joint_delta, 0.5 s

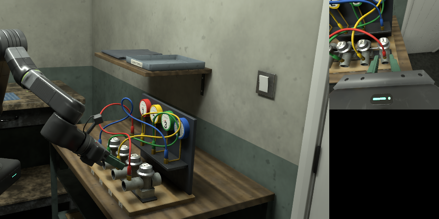R joints 32 45 61 58 63 -92, 683 -233 158, 65 49 -58, 60 -80 0, 31. Torso joints 432. Base. Camera 954 -1321 648, -12 96 -27, 99 13 5

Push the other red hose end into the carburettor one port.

R551455506484563507500 B500500500
